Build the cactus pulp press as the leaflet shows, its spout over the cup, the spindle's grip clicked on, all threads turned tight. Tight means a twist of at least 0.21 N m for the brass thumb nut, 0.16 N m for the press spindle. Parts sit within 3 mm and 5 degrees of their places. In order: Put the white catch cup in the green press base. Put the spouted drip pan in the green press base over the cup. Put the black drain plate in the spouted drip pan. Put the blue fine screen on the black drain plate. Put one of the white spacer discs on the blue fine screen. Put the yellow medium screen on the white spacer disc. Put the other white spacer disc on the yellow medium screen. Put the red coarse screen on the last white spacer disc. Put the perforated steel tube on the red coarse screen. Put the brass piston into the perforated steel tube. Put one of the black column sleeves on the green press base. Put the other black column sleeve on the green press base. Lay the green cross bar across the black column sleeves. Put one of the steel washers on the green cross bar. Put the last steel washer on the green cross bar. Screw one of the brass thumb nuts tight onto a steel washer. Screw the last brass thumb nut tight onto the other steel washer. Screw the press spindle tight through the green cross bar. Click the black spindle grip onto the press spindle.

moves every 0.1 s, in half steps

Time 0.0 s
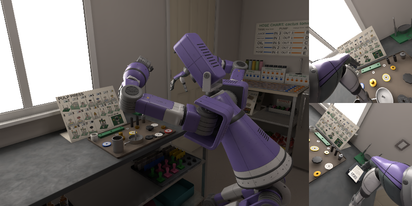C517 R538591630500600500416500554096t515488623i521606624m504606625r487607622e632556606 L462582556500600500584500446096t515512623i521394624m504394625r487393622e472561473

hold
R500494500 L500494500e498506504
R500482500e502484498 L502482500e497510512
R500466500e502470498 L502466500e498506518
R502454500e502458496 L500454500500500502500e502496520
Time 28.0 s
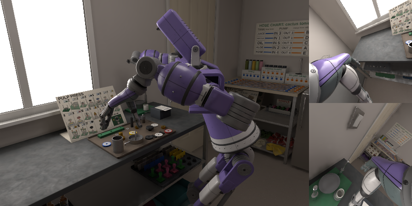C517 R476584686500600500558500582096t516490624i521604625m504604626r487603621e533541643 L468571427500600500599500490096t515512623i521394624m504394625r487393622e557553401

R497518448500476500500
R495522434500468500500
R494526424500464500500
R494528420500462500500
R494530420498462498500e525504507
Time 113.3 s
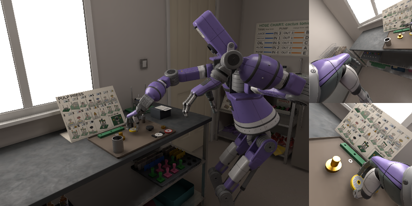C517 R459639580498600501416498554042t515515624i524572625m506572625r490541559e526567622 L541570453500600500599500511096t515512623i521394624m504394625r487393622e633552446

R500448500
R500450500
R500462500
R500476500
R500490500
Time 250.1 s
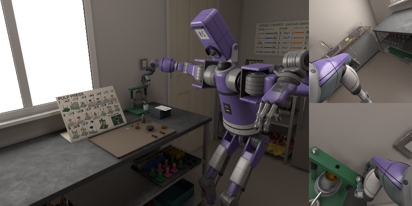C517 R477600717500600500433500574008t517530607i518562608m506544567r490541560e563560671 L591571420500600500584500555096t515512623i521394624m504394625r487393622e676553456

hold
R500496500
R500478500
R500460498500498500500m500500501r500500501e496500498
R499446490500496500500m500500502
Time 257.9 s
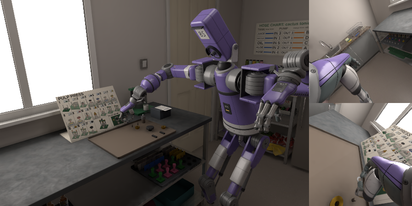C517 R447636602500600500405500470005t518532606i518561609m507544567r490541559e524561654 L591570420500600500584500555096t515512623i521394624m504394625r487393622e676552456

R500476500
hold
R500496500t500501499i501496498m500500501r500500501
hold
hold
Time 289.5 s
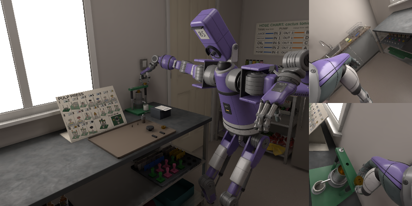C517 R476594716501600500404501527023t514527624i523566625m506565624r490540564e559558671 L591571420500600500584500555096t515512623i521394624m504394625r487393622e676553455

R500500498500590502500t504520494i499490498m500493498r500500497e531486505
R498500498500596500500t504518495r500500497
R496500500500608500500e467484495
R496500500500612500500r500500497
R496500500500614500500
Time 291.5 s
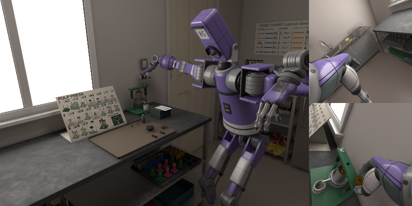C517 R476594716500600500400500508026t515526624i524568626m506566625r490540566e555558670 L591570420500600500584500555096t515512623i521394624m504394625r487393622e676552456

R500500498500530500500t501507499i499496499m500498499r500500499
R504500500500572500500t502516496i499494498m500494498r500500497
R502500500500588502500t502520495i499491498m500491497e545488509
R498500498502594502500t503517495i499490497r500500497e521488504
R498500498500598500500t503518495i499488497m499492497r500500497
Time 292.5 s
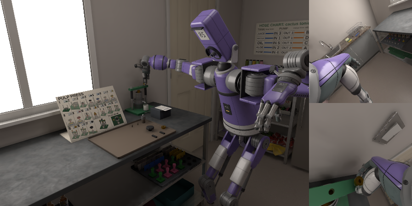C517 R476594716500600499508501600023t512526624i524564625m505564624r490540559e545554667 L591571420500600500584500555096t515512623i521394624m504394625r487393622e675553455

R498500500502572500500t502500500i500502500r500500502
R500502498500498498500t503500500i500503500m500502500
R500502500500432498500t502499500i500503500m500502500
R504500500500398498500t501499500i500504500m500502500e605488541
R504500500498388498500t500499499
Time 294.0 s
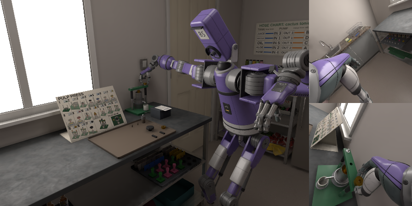C517 R475594716499600500400499496026t515525624i524566625m506565625r490540566e551557669 L591571420500600500584500555096t515512623i521394624m504394625r487393622e676553455

Rt502521494i498490497m500491496
R500500500500506498500r500500497
R500500500500536498500i498489497m499490496r500500497
R500500500500568500500
R502500498500584502500m499492497r500500497
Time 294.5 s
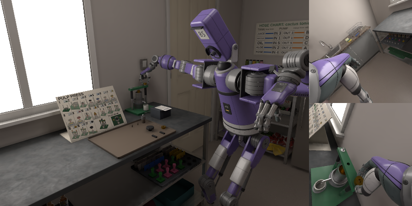C517 R475595716501600500402501522022t514527624i524566625m506563624r490540561e558557671 L591571420500600500584500555096t515512623i521394624m504394625r487393622e676553455

R500500498500590500500r500500497
R498500498500594500500e510478499
R498500498500602500500r500501497
R498500500500608502500
R498498500500610500500
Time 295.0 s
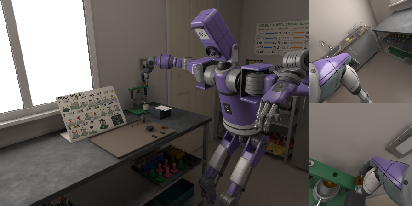C517 R476595716500600500455500589022t513527624i524565625m505563624r490541557e559551670 L591570420500600500584500555096t515512623i521394624m504394625r487393622e676553455

R498498500500614500500t503515496i499492498m500494498r500501499
R496498500500610500500t501506499i500497499m500498499r500500501
R496498502500606500500t501500500i500501500m500501500
R498500500500550498500t502500500i500503500m500501500r500499501
R500504498500474498500t503500500i500504501m500502500e531496513
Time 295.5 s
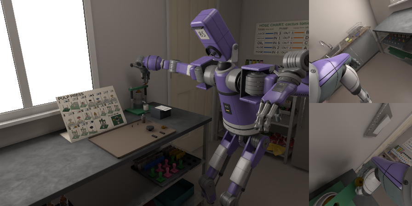C517 R475594716499600500536500593026t512524624i524566625m505566625r490541557e536554662 L591571420500600500584500555096t515512623i521394624m504394625r487393622e676553456

R504502500500418498500i500504500m500501499
R506502499500394498500t501498499i500503500m500502499e609482539
R502500498498388500500
R500502498498388500500t500499499
R500500500498392500500t500501500i500501500m500501500r500500501
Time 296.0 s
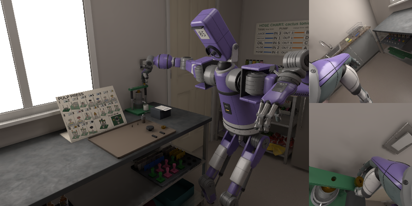C517 R475595716501600500450500587032t513522623i524570625m505568624r490541557e559550671 L591571420500600500584500555096t515512623i521394624m504394625r487393622e676552456

R500498502498396500500t501501501m501502501r500499504e529526505
R500498502498402502500t502500501i500499500m501501501r500499509
R500500502498406502500t501504501i500495500m501497501
R500500502500410500500
R498500500500432502500t500505500i500496500m500496500
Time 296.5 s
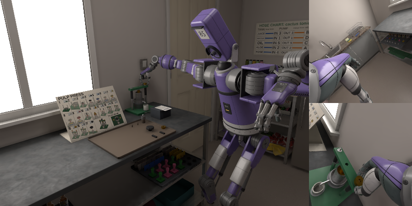C517 R476594716501600500401501517027t515525625i524568626m506567625r490540566e557556670 L591570420500600500584500555096t515512623i521394624m504394625r487393622e676552456

R498500500500496502500t500502500i500499500m500499500
R500500500500556500500t501510498i499496499m500497499r500500498
R502500498500584500500t502518495i499493498m500494497r500500497e557482508
R500500498500592500500t503520493i499491497m500492496
R498500498500598500500t504519494i499489497m499491497r500500497e502478500
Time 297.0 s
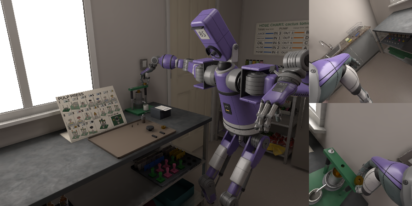C517 R476595716501600500416501554022t513528624i524566625m506565624r490540564e563553671 L591571420500600500584500555096t515512623i521394624m504394625r487393622e676553455

R498500498500604500500i498489497r500500497
R496498498502608502500
R496498500502610500500t505519494r500500497
R496498500500612500500t504514496i499493498m500495498
R496498502500610500500t501505499i500498499m500499499r500500501
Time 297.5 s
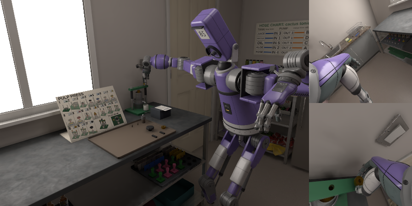C517 R476595716500600499498501600022t512527624i523565625m505563625r490540560e549551668 L591571420500600500584500555096t515512623i521394624m504394625r487393622e676552456

R496498502502600500500t501500500i501501500m500501500
R498500500502534498500t502500500i500503500m500502500
R500502498500458498500t503500500i500504501m500502500e548490521
R502500500500410498500t502499500i500504501m500502500
R504502500498392498500t501499499i500503500e606484535
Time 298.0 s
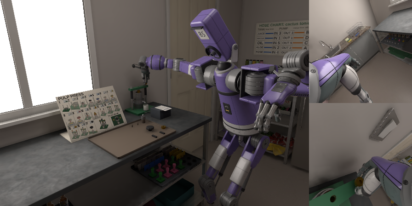C517 R475595716500600501506499600029t513524624i524568625m505567625r490540561e546551667 L591571420500600500584500555096t515512623i521394624m504394625r487393622e676553455

R502502498498386500500m500502500
R500502498498386500500
R502500500500392500500
R502498502500396502500t500500501i500501500m501501500r500500502e527528507
R500498502498402502500t501501501i500498500m501498500r500500505
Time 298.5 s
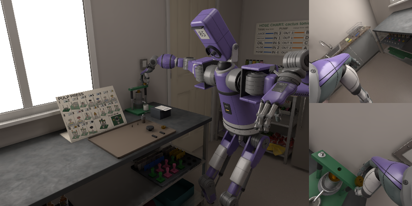C517 R476595715501600501420500560031t514523623i524570625m505569625r490540562e563552671 L591571420500600500584500555096t515512623i521394624m504394625r487393622e676552456

R498500502498406500500t501503501i500496500m501496500
R498500502500412500500t501505500
R500498500500444502500t501505500i500496500
R500500500500510502500i500499500
R500500500500566500500t501511498i499496499m500496499r500500497
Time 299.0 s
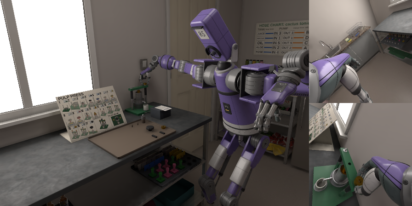C517 R475595716500600500401500512026t514525625i524566625m506565625r490540566e557556670 L591570420500600500584500555096t515512623i521394624m504394625r487393622e676552456

R502498498500588500500t502518495i499493498m500493497e549478509
R500500498500588500500t503519494i499492497m499492496r500500497
R498500498500594502500t504519494i499489497m499490496r500500497
R498498498500600502500r500500497
R496498498500606500500r500500497
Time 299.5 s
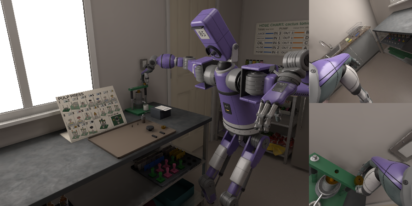C517 R476595716500600500436500577022t513528624i524566625m506564624r490540562e561549671 L591571420500600500584500555096t515512623i521394624m504394625r487393622e676552456

R496498500500612500500m500491497r500500497e418504482
R496498500502612500500t503513497i499494499m500495499r500500499
R494498501502608500500t501504500i500499500m500499500r500500501
R496498500502594500500t501500500i500502500m500501500r500500502
R498500500500528498500t503500500i500503500m500502500
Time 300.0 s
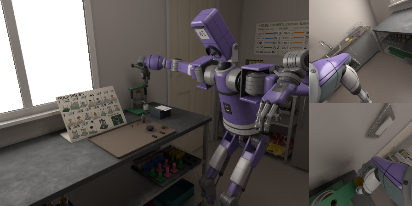C517 R475594716499600500535500594024t510525625i524565625m506564625r490540561e537553663 L591571420500600500584500555096t515512623i521394624m504394625r487393622e676552456

R498502500500452498500t503500499i500504500m500502499
R502500500500408500500t502499499i500504500m500501499e601472540
R506500497500392500500t502499499m500502499
R502502498498386498500i500501500
R500502500498388498500
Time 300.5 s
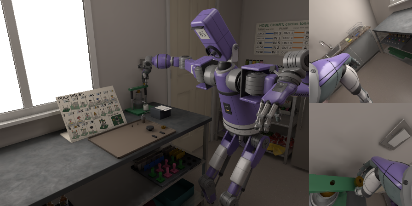C517 R475595716501600500463500593031t513523624i524570625m506568624r490540561e557548670 L591571420500600500584500555096t515512623i521394624m504394625r487393622e676553456

R500500502500394500500m500501500r500500501e547520511
R502498504500402502500t501500501i500501501m500502501r500500503
R500498502498404502500t502501501i499498500m501499501r500500505
R500500502498410502500t501503501i499496500m501497501
R500500502500412500500t501505500i500495500m501496500
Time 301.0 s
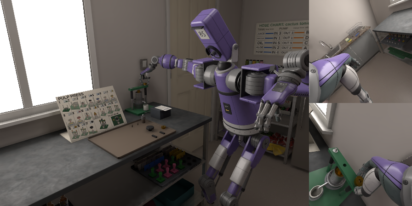C517 R476595716500600500404500530029t515524624i524568625m506568625r490540566e561555671 L591571420500600500584500555096t515512623i521394624m504394625r487393622e676553456

R500500500500442500500t500505500m500496500
R498500498500510500500t501506499i500497499m500498499r500500499
R500500500500566500500t501513497i499495498m500495498r500500497
R502500498500588502500t502515496i499495498
R500500498500590502500t503516495i499493498m499495498r500500497e526468503
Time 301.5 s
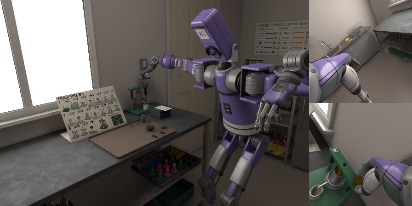C517 R476595716500600500410500543023t513528624i524566625m507565625r490540564e563552671 L591570420500600500584500555096t515512623i521394624m504394625r487393622e676553455

R498500498500592500500t504517495i498492498m499493497r500500497
R496500498500600500500i498491498
R496498498500608500500r500500497
R496498500502614500500t505517495r500500497e418508482
R496498502502612500500t503512497i499494499m500496499r500500499
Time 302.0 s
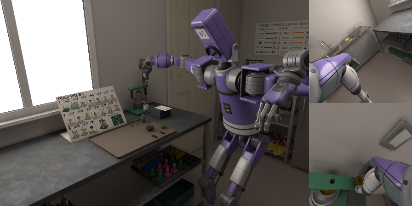C517 R476595716500600500479501598022t513527624i523565625m506564624r490540560e553548669 L591571420500600500584500555096t515512623i521394624m504394625r487393622e676552455

R496498502502610502500t501503500i500499500m500499500r500500501
R496498502500596500500t501500500i500502500m500501500r500500502
R498500500500528498500t502500500i500503500m500502500
R500504498500452498500t503501499i500504500m500502499
R504500500500408500500t502499499i500504500m500501499
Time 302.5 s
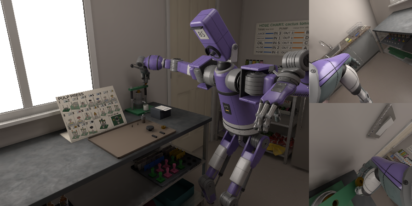C517 R475595716500600500529500596028t512524624i523567625m506567625r490540561e541551665 L590571420500600500584500555096t515512623i521394624m504394625r487393622e676553455

R504500500498392498500i500502500m500501500e602474532
R502502498498388498500
R500502498498388500500m500501500
R502500502498394502500
R502498504500402502500i500501500m500501500r500500502
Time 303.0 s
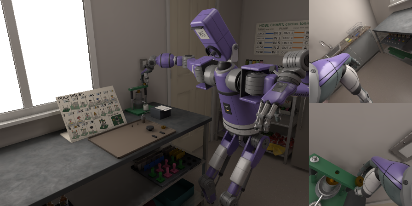C517 R475595715501600500437501578030t514523623i523570625m506568624r490540561e562548671 L591571420500600500584500555096t515512623i521394624m504394625r487393622e676553456

R500498502500406502500t501501501i501498500m501499501r500500505
R498500500500406502500t501503501i501496500m501497501
R498500502498410500500
R500500502500428500500t501504500i500496500m500497500
R500500498500460500500t501505499i499498499m500498499
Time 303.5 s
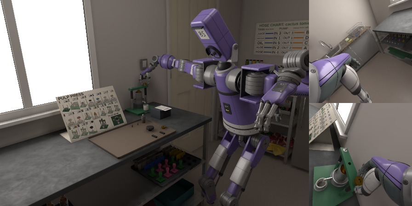C517 R475595716500600500400500502026t515525625i524567626m506566625r490540566e553555669 L591570420500600500584500555096t515512623i521394624m504394625r487393622e676553456

Rt501513497i499494498m500495498r500500497
Rt501520494i498491497m500492497
R500500500500500500500r500500497
Rt500516495r500500497
Rt500512497i499492499m500493498r500500497
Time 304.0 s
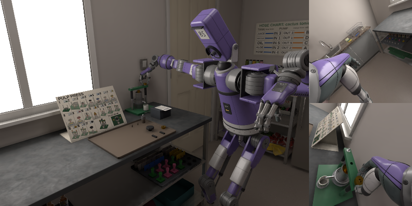C517 R475595716500600500400500496024t515527624i524567625m506565625r490540562e551555669 L591571420500600500584500555096t515512623i521394624m504394625r487393622e676553456

R500498500500516500500
R500500500500550500500t500513497m500494498r500500497
R502500500500578500500i499494498e568484515
R502500498500588500500t502515496i499493498r500501497
R500500498500590502500m499494498
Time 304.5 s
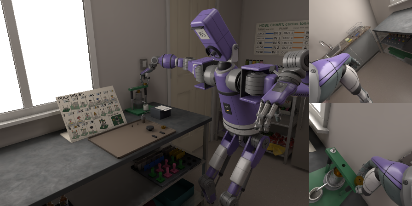C517 R476595716501600500414501551023t512528624i524566625m507565625r490541558e562552671 L591570420500600500584500555096t515512623i521394624m504394625r487393622e676553455

R498500498500592502500t504515496i499492498
R498498500500596500500r500501499e469476493
R498500500500602500500
R496500500500608500500
R496498500502610500500t504510498i499495499m500496499r500501500
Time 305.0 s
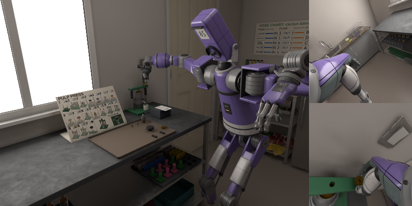C517 R476595716500600500488500599022t512527624i524565625m506564625r490542556e554546669 L591571420500600500584500555096t515512623i521394624m504394625r487393622e676552455

R496498502502608500500t501503500i500499500m500499500r500500501
R496498502500600500500t501500500i500501500m500501500
R498502500500536498500t502500500i500503500m500502500r500499500
R502506498500458498500t502500499i500504500m500502499
R506502499500410498500t501499499i500504500m500501499e600456538
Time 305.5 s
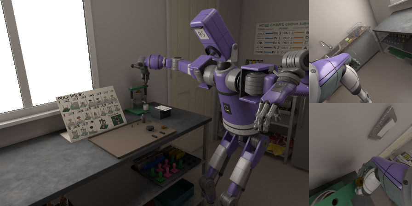C517 R475595716500600501515499599029t512524624i524568625m505567625r490542557e541550665 L591571420500600500584500555096t515512623i521394624m504394625r487393622e676552456

R506500499498392498500t500498499i500504500m500502499
R502502498498388498500m500502500
R500502500498392500500t500499500
R500500500498396502500t501500500m500501500r500499502
R502498502500402502500t502501501r500499505
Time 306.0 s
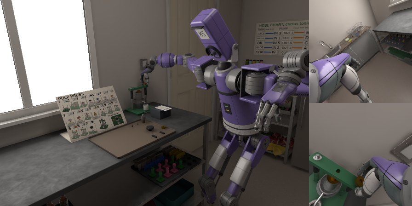C517 R475595715501600500433501574033t512522624i524571625m505569625r490541557e562545670 L591571420500600500584500555096t515512623i521394624m504394625r487393622e676552456

R500498504500406502500t503501501i500498500m501499501r500499509e505544506
R498500504500410500500t502504501i500495500m501496501
R498500502498412500500t501505500
R500498500500434500500t501505500i500495500m500496500
R500498498500496500500t501504499i499498499m500498499
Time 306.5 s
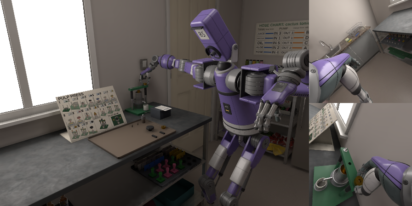C517 R475595716500600500400500506026t515525625i524567626m506566626r490540566e555554670 L591570420500600500584500555096t515512623i521394624m504394625r487393622e676553455

R500500500500556500500t501512497i499495499m500495498r500500498
R502500500500584500500t502520494i498492497m500492496r500500497
R500500498500592502500t503520494i499491498
R498500498500592502500i499489497m499491497r500500497e506458495
R496498498500596500500r500500497
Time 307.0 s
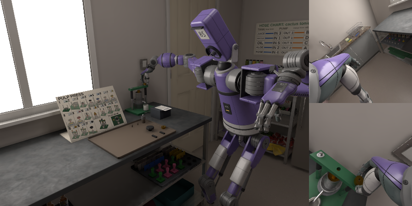C517 R476595716500600500432500574022t513528624i524566625m506564625r490540562e563545670 L591570420500600500584500555096t515512623i521394624m504394625r487393622e676553455

R496498498500602500500
R496498498502608500500i498491498m500493498r500500497
R496498500502610500500t504515496i498494498m500495498e411524479
R494498501500608502500t502506499i499498499m500498499r500501500
R494496503500604502500t501500500i501501500m500500499r500500502
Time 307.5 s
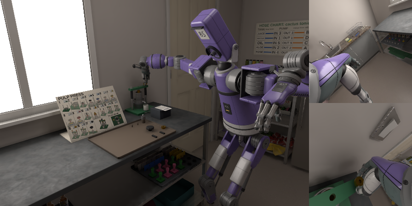C517 R475595716499600500523500597024t510525624i523564625m506564625r490541559e544547666 L591571420500600500584500555096t515512623i521394624m504394625r487393622e676553455

R498500500500552500500t502500500i501502500m500501500
R502506498500472498500t503501500i501504501m500501500
R502502500500416498500t502499499i500504500m500501499
R506502499500396498500t501498499m500501499e604454529
R504502498498390498500t500498499i500502500m500502499
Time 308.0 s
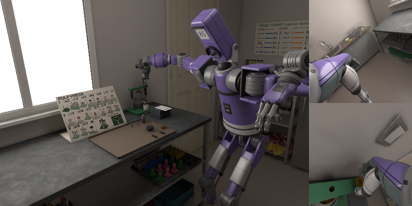C517 R475595716500600501479499598030t513523624i524569625m506567624r490540561e550544667 L591571420500600500584500555096t515512623i521394624m504394625r487393622e676553455

R502502498498390500500
R500500500498396500500t501500500i500501500m500502500r500500501
R500498502500402500500t502501501m500502501r500500503
R500498504500408502500r500500504
R500498504498412502500t502504501i499496501m501496501r500500504
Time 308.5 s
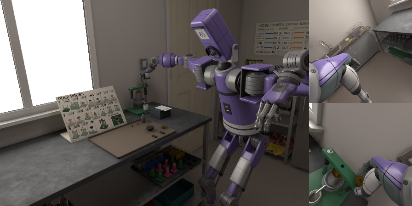C517 R476595716501600501410500543032t514523624i524570625m506570625r490540564e563547671 L591571420500600500584500555096t515512623i521394624m504394625r487393622e676553455

R498500502498414500500t501505500i499496500
R498500500500422500500t501505500i499495500m500495500
R498500500500476500500i500498499m500499499
R500500498500542500500t501509498i500495499m500497498r500500499
R502500498502578500500t501518495i499493498m500494497r500500497e557468508
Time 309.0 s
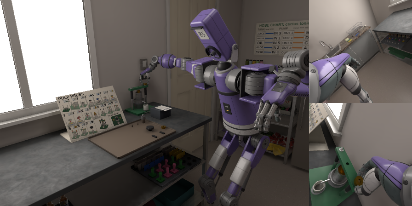C517 R476595716501600500404501527024t514527624i524566625m506565624r490540565e558552670 L591570420500600500584500555096t515512623i521394624m504394625r487393622e676553455

R502500498500588502500t502521494i499491498m500493497
R498500498500588502500t503518494i498490497m499492497r500500497
R498498498500594500500t504519494i498489497m499491497r500500497
R498498500500600500500
R496498500502582502500t505519495r500500497
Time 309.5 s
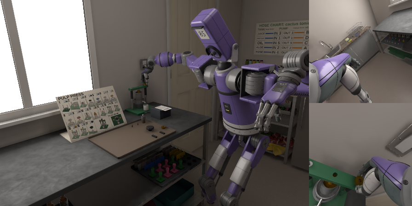C517 R476595716500600500456500590022t513528624i523565625m506564624r490540561e559541669 L591571420500600500584500555096t515512623i521394624m504394625r487393622e676552456

R498498500502542502500
R498498500500512500500t506519495i499491498m500493498r500501497
Rt506517495i499492498m500494498
Rt505515496m500495498r500501498
R496500500500524500500t505513497i499494498m500496498r500501498
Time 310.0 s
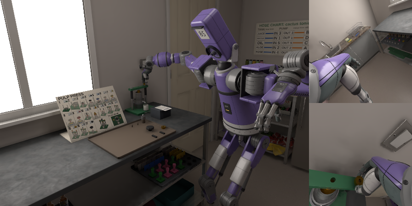C517 R476595716500600500467500594022t514527624i523565625m505564625r490542557e556540668 L591570420500600500584500555096t515512623i521394624m504394625r487393622e676552456

R496498500500568500500t504512497
R496498500500596500500t504511498i499495499m501497499r500501499
R494498501500596502500
R496498502500588502500t506513497
R500502500500558498500t507513497i500496499
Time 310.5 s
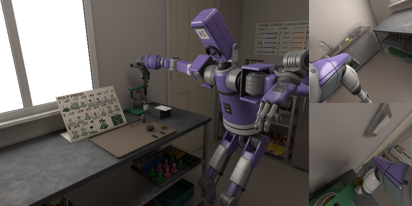C517 R475595716499600500542500591024t513526625i523564625m506565625r490543556e536550662 L591571420500600500584500555096t515512623i521394624m504394625r487393622e676552456

R502508498t507511497i500498499m500496498
Rt505510498
Rt504511497m499495498
R500504500498500500500t503511498i500496499
Rt501504499i500498500m500498500
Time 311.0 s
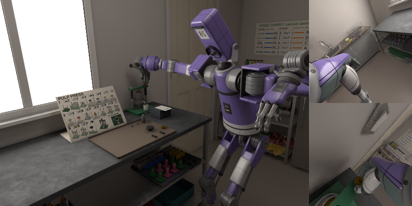C517 R475595716500600500546500589024t515526624i524566625m506565625r490543556e532554660 L591571420500600500584500555096t515512623i521394624m504394625r487393622e676552456

R498504502498494500500t500499500i500501500m501501500
R496500502500462500500t500498500m501502500e545468524
R496500500500428500500t500498500i500502500m500503500
R504504500498408498500t500498500i500503500m500501500
R506502497498398498500t500498500i500503500m500502500
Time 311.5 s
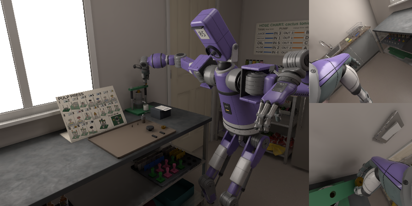C517 R475595716501600501495499600030t515523624i524568625m506568625r490543556e546544666 L591571420500600500584500555096t515512623i521394624m504394625r487393622e676552456

R504500500498392500500
R502500500498394500500
R500498502498400502500i500501500m500501500r500498504
R500498502500406502500t500501500m500501500r500499505
R500498502500410502500r500498508
